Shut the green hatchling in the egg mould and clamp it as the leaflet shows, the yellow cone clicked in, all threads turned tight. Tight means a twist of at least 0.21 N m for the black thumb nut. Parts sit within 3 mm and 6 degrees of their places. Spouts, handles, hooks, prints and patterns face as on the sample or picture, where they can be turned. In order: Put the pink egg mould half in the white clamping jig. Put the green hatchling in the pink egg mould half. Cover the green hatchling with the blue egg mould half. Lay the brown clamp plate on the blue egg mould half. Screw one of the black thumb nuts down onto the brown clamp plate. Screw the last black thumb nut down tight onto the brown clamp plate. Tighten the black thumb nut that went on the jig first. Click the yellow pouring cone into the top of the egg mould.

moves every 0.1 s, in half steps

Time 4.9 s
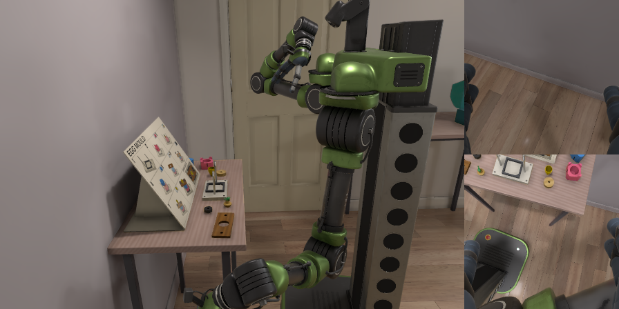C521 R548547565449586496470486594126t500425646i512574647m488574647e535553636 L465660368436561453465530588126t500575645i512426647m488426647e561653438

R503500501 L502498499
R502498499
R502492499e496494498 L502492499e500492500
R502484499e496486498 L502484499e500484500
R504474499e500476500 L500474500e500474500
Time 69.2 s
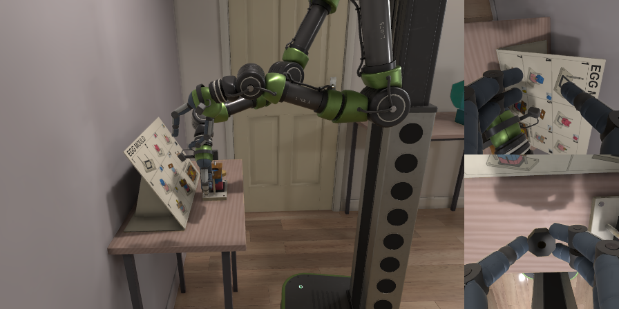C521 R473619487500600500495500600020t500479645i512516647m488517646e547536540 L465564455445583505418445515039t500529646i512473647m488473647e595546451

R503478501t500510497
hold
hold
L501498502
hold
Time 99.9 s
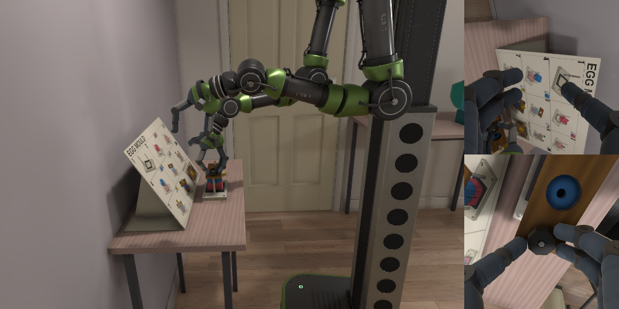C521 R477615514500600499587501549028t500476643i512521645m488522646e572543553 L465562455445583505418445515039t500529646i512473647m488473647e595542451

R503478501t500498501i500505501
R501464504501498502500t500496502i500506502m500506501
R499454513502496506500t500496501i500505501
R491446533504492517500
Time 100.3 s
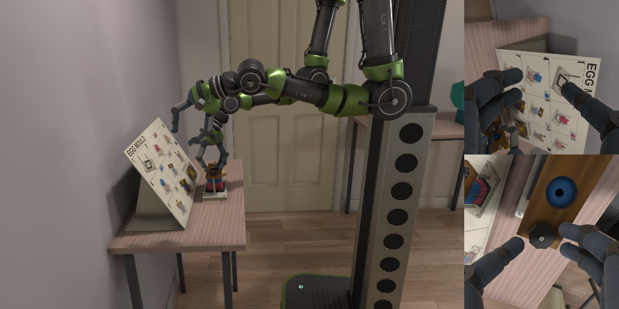C521 R477610515499600500587501550037t500473645i512527647m488527647e573543554 L465562455445583505418445515039t500529646i512473647m488473647e595542451

R481442558504486528500
R467440587508480541500t500499501
R455438614509474549500
R445436630511470553500t500499500
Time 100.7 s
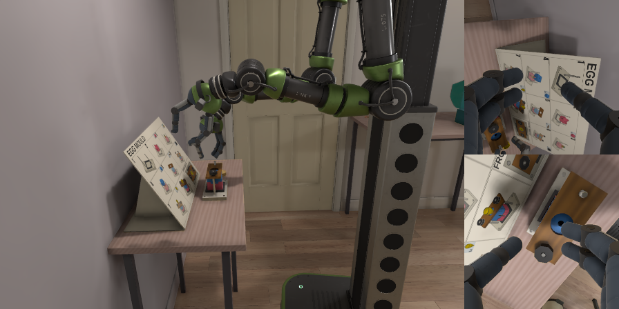C521 R472601526480598502580515558040t500471646i512528647m488528647e581544557 L465562455445583505418445515039t500529646i512473647m488473647e595542451

R439438639513470552500
R432440644515470545500
R428442644517472539500
R420444644519472533500
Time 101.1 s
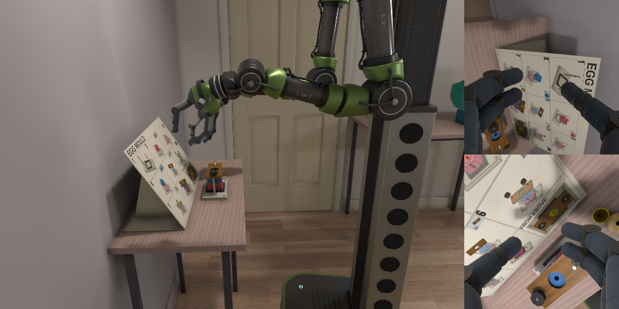C521 R461591549456590502563529572041t500470645i512528647m488528647e583544560 L465562455445583505418445515039t500529646i512473647m488473647e595542451

R418446641519476528500
R413448640521478524500
R412450638522480519500
R408452636523482516500
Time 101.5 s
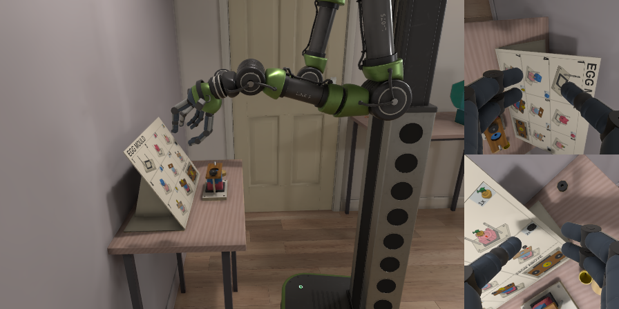C521 R446583571443582505549529582041t500470645i512528647m488528647e571542564 L465562455445583505418445515039t500529646i512473647m488473647e595542451

R405454632522486512500
R409458620520488508500
R417464606518492505500
R433472583517494503500
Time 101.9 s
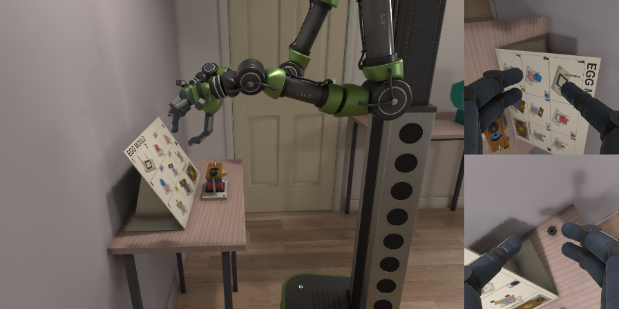C521 R431577591438578509541522588041t500470645i512528647m488528647e554537572 L465562455445583504418445515039t500529646i512473647m488473647e595542451

R452480561
R471486539508498502500
hold
hold
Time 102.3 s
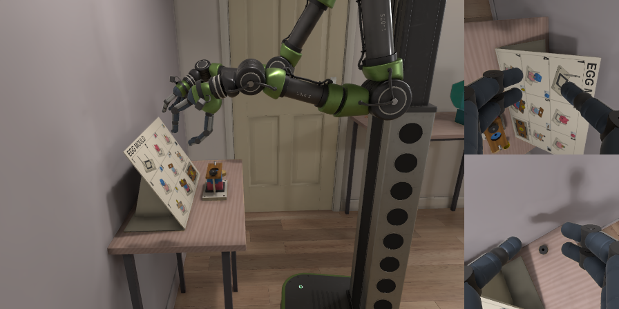C521 R424574599437577512539518590041t500470645i512528647m488528647e547532576 L465562455445583504418445515039t500529646i512473647m488473647e596542451

R500498500
hold
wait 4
R502498496
hold
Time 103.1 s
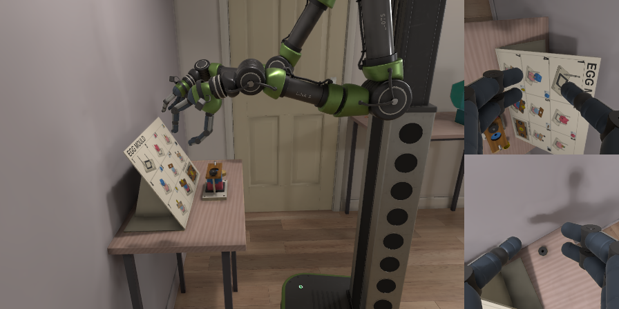C521 R424574600437577513539518590041t500470645i512528647m488528647e546532577 L465562455445583504418445515039t500529646i512473647m488473647e596542451

hold
hold
hold
R503500501 L502502499
R503508501e498508501 L502510499e497510499
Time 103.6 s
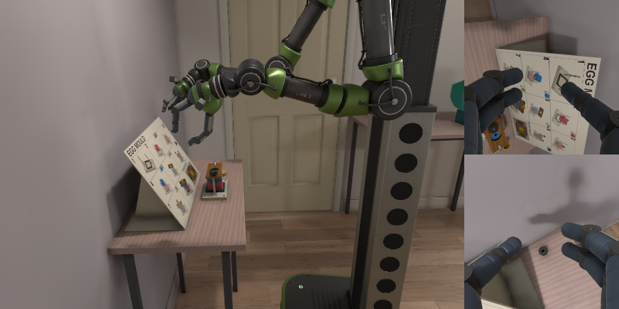C521 R424574599437577513539518590041t500470645i512528647m488528647e546532576 L465562455445583504418445515039t500529646i512473647m488473647e596542451

R503520501e498520501 L502522499e497522499
R502536499e498536501 L502536499e497538499
R502548499e498546501 L502548499e498548501
R502560499e497552499 L502560499e500554500
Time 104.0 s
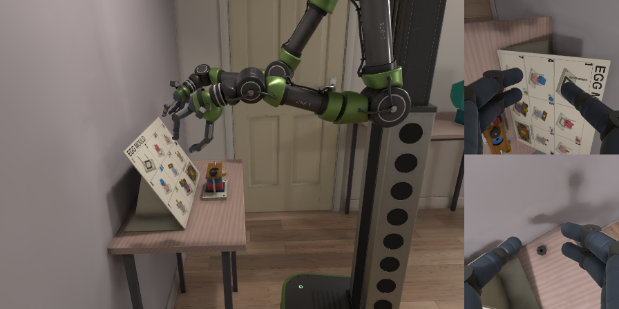C521 R424580599437577513539518590041t500470645i512528647m488528647e546537577 L465568455445583504418445515039t500529646i512473647m488473647e596546451

R502562499e498554501 L502562499e500556500
R502560499e498554501 L503560501e500556500
R502556499e498554501 L503556501e500556500
R502554499e498554501 L504556499e500556500
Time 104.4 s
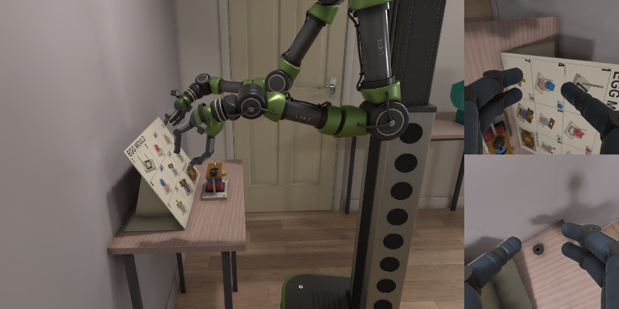C521 R424591599437577512539518590041t500470645i512528647m488528647e546546577 L465578455445583504418445515039t500529646i512473647m488473647e596555451

R502554499e498554501 L503556498e498556501
R502552499e498554501 L502554499e497556499
R502552499e498554501 L502554499e497556499
R503554501e498554501 L502554499e497556499
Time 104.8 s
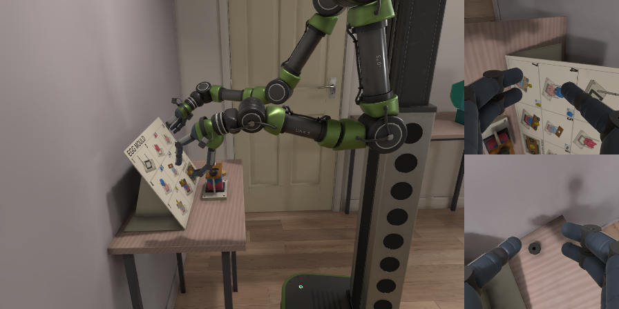C521 R424599599437577513539518590041t500470645i512528647m488528647e546555577 L465587455445583504418445515039t500529646i512473647m488473647e596564451

R503552501e498554501 L502554499e497556499
R503552501e498554501 L502554499e497556499
R502552499e498554501 L502552499e497556499
R502552499e498554501 L502552499e497556499
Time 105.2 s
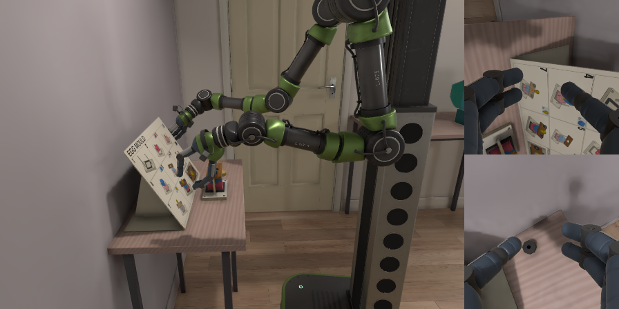C521 R424608599437577513539518590041t500470645i512528647m488528647e546563577 L465596455445583504418445515039t500529646i512473647m488473647e596573451

R502552499e498554501 L502552499e497556499
R502554499e498554501 L502554499e497556499
R502552499e498554501 L502554499e497556499
R502552499e498554501 L502552499e497556499
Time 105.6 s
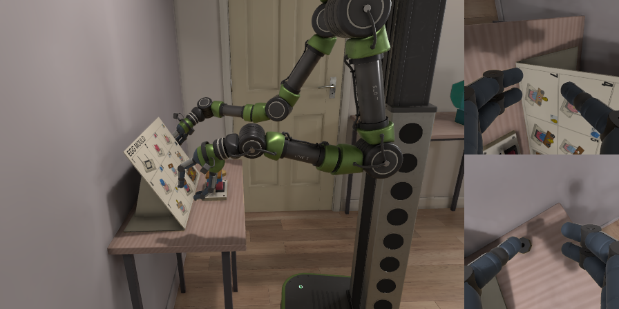C521 R424617599437577513539518590041t500470645i512528647m488528647e546572577 L465605455445583504418445515039t500529646i512473647m488473647e596582451

R502546499e498554501 L502546499e497556499
R502536499e498550501 L502536499e496552501
R502522499e498534501 L502522499e497536499
hold
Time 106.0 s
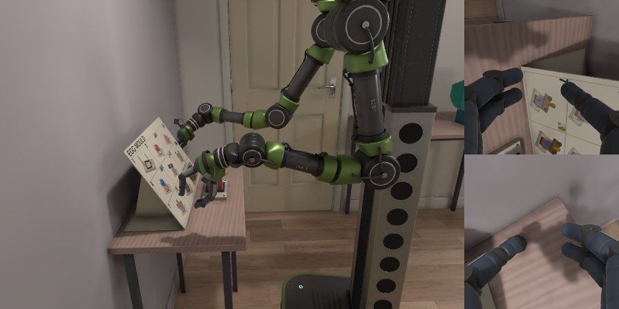C521 R423623599437577513539518590041t500470645i512528647m488528647e546580577 L465610455445583504418445515039t500529646i512473647m488473647e595590451

hold
L503502501
hold
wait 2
R501500497503492498500
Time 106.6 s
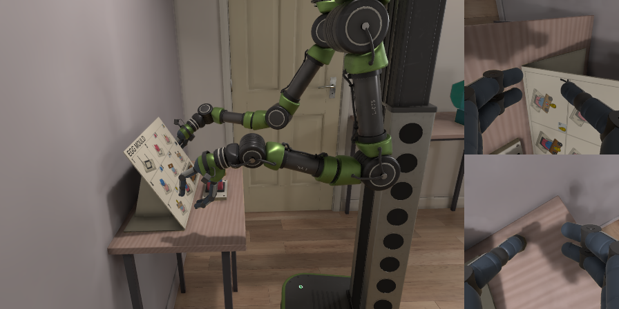C521 R424623599437577512539518590041t500470645i512528647m488528647e546581576 L465611455445583504418445515039t500529646i512473647m488473647e595590451

R499502496508482494500
R497508488516464492500
R494512480525450491500
R496518462535438491500
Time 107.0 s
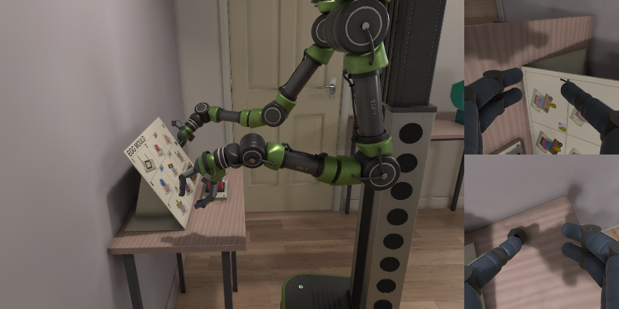C521 R423625597438578508521507597041t500470645i512528647m488528647e543579578 L465611455445583504418445515039t500529646i512473647m488473647e595590451

R498518446540436495500
R498520439539444498500
R494520444533458502500
R489524462523476502500
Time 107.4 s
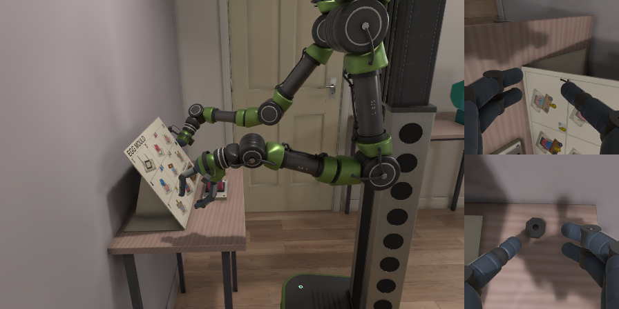C521 R422628588437577505492486599041t500470645i512528647m488528647e538576576 L465611455445583504418445515039t500529646i512473647m488473647e596590451

R485524481
R488518493
hold
hold
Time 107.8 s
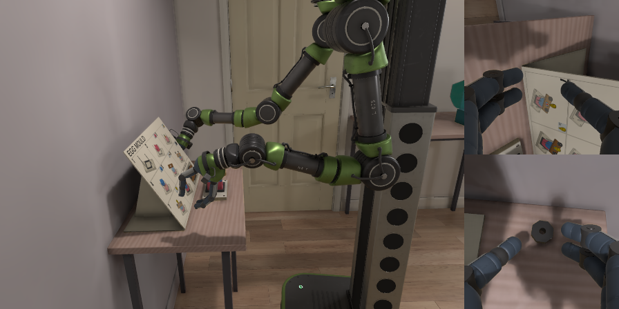C521 R420631587436577506489483598041t500470645i512528647m488528647e536575576 L465611455445583504418445515039t500529646i512473647m488473647e596590451

R502498499
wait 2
R494508502
R485518503
R478526503
